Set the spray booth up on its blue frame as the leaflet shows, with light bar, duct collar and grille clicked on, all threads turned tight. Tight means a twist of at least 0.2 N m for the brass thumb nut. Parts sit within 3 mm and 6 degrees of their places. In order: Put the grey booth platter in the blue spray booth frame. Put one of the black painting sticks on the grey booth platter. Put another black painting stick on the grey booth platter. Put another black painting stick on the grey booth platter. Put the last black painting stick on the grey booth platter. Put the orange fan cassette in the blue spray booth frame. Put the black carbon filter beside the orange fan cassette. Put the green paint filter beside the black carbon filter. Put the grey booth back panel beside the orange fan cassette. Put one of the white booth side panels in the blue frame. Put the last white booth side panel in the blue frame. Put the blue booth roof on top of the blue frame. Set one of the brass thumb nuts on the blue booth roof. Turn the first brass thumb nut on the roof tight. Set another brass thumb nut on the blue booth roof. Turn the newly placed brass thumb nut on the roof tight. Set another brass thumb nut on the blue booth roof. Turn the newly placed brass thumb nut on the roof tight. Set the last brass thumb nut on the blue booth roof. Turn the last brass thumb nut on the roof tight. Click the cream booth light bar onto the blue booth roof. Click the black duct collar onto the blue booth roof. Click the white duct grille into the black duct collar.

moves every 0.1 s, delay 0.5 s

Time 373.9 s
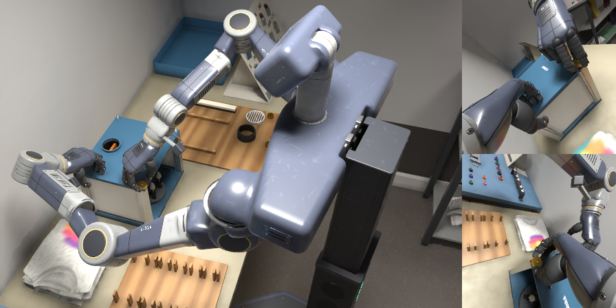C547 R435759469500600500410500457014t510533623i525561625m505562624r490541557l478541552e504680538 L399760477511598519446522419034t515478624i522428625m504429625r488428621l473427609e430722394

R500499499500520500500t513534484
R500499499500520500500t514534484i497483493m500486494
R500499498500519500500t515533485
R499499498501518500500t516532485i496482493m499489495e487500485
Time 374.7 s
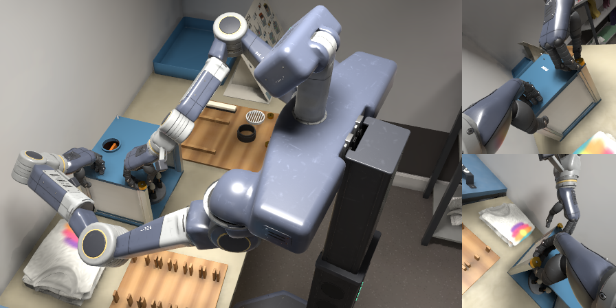C547 R435759469500600500401500513012t508533623i525561625m506559624r490543556l478542551e497681531 L400760477511597519446522419034t515478624i521429625m504429625r488428621l473427609e430722394

hold
R499499498t520526490
R500500499500500500500t519525490i497484494m500494497
hold
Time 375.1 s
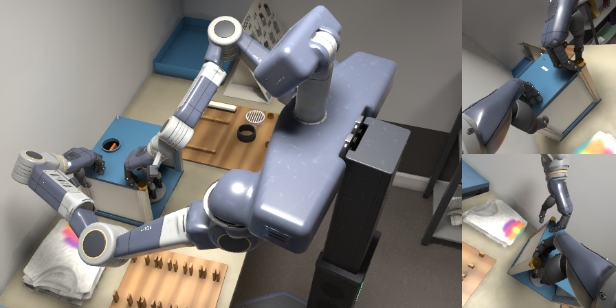C547 R435759469500600500404500527012t508533623i524562625m505559624r490543556l478542551e495680528 L399760477511597519446522419034t515478624i521429625m504429625r488428621l473427609e430722394

hold
hold
Rt515523491i497486495m500495498
Rt508510497i498494498m500498499
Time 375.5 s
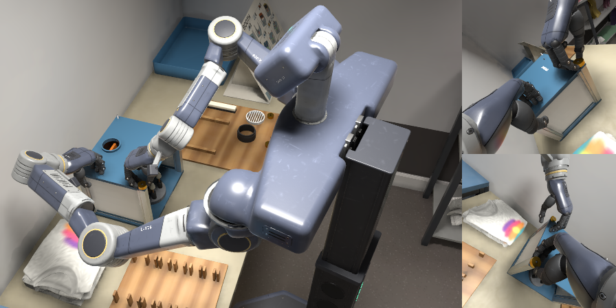C547 R435759470500600500404500526013t509533623i524562625m506559624r490543556l478542551e495680528 L399760477511598519446522419034t515478624i521429625m504429625r488428621l473427609e430722394

Rt500499500i500501500m500501500
Rt500498500i500502500m500502500 Lm500498501
Rt501497500i500503500m500503500
Rt502497500i500503500m500504500
Rt504492501i500507500m500509501r500498502l500499501
Rt505492501i499504500m501510501r500498506l501498505
Rt505495501m501506501r500500505l500499503 Lm500499502
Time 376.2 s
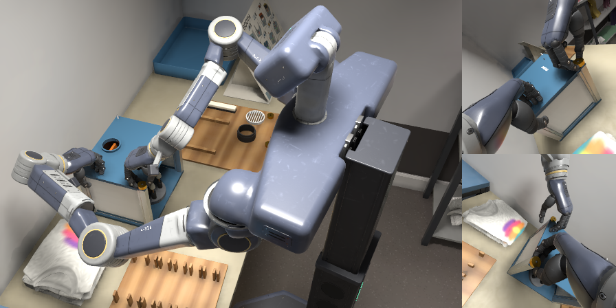C547 R435759470500600500403500526015t508531623i525564625m506560624r490543556l478542551e495680528 L399760477511597519446522419034t515478624i521429625m504429625r488428621l473427609e430722394

Rt503499500r500500503l501498505 Li501501500
Rt501501500r500500502l500500503
Rr500500502l500500502
Rr500500502l500500502 Lm500500502
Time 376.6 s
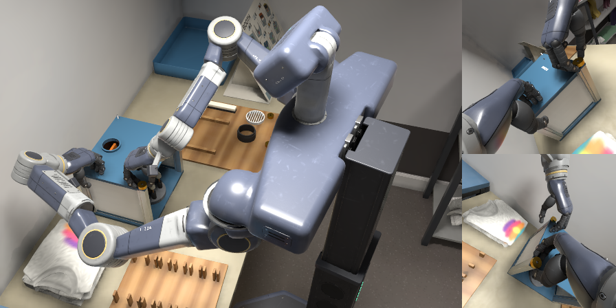C547 R435759469500600500404500526028t511525624i525569625m506567624r490541557l478542552e494680528 L399760477511597519446522419035t515478624i521428625m504428625r488428621l473427609e430722394

Rr500500502l501499502
Rr500500502
Li499500500
R500494500500501500500r500499501
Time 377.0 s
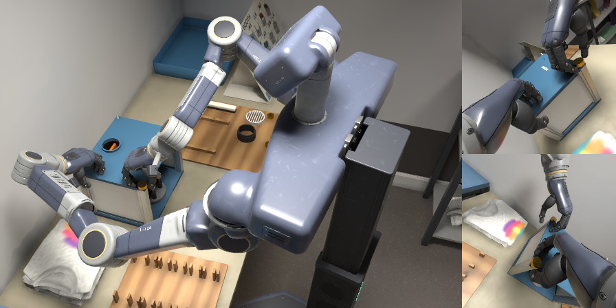C547 R435759469500600500404500527033t515522624i524570625m507571625r490541562l478540557e494680528 L399760477511597519446522419034t515478624i521429625m504428625r488428621l473427609e430722394

R500486499t500498500i500503500m500502500r500499501
R500478499
R501473501e507483502
R505478505500498500500
R511489509500496500500
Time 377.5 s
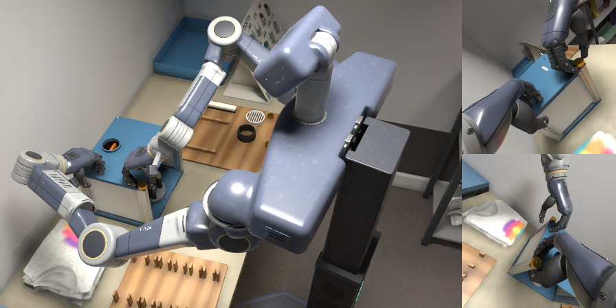C547 R435758469500600500404500527033t515523624i524570625m507571625r490541565l479539559e495680528 L399760477511597519446522419034t515478624i521429625m504428625r488428621l473427609e430722394

R518500517500493500500
R526508524500490500500e531499529
R532514530500488500500e540500533
R536516533500486500500e548504534 Lm499500501
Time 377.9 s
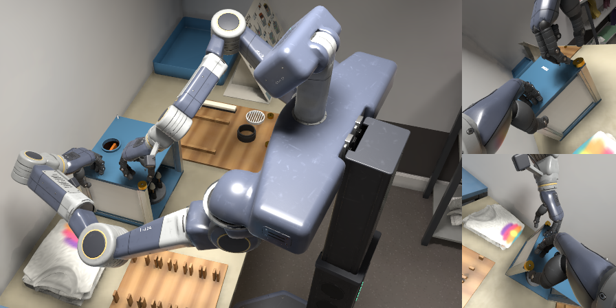C547 R435748470500600500404500526037t515521624i524573625m507573625r490540566l479539559e498674529 L399760477511597519446522419034t515478624i521429625m504428625r488428621l473427609e430722394

R538516533499486500500e554503531
R538516533499486500500e559512528
R537516533500486499500e566525527
R536516533500486499500e567522518
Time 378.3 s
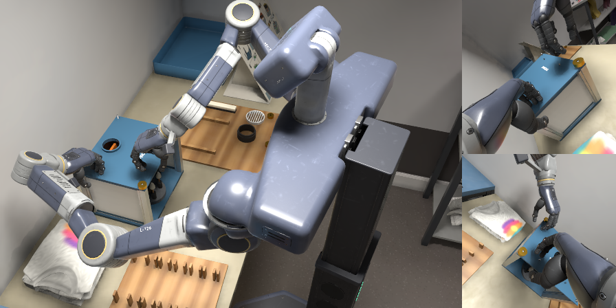C547 R446750480500600501401500512037t515521624i524573625m507573625r490540566l479539559e511673540 L399760477511597519446522419034t515478624i521429625m504428625r488428621l473427609e430722394

R536515533500486500500e566510508 Li501500500
R536515533500486500500e557496498
R533515531500486500500e548493494 Lm500499501
R530514529501487500500e539496492 Lm500499502
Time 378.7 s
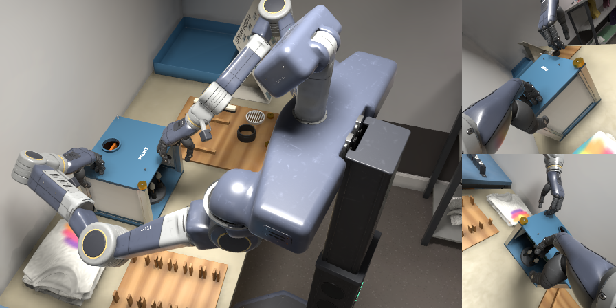C547 R463758494500600500400500490037t515521624i524573625m507573625r490540566l479539559e537679553 L400760477511597519446522419034t515478624i521429625m504429625r488428621l473427609e430722394

R530513528501488499500e544514492
R532514530501488499500e553533489
R534515530500486500500 Li500500501m500499502
R536515531500485500500e540530483
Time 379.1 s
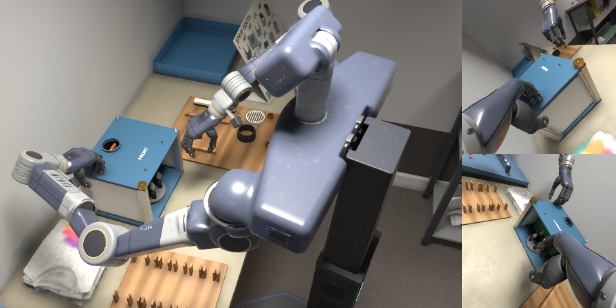C547 R479764509500600499405500470037t515521624i524573625m507573625r490540566l479539559e564680554 L400760477511598519446522419034t515478624i521429625m504429625r488428621l473427609e430722394

R536515532500484500500e530522483 Li499500500
R536516532500484500500e521517486 Lm501498501
R536516533500485499500
R536515534501485499500
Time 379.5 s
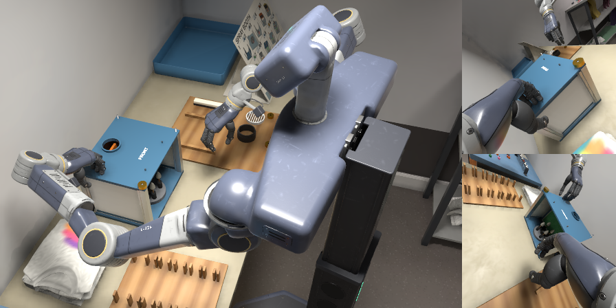C547 R493771522500600500412500453037t515521624i524573625m507573625r490540566l479539559e585691548 L400760477511598519446522419034t515478624i522429625m504429625r488428621l473427609e430722394

R536515533501485500500e504512495
R536516532501485499500e500506499
R534516530501486499500e496507502
R527515525501489499500e495507503
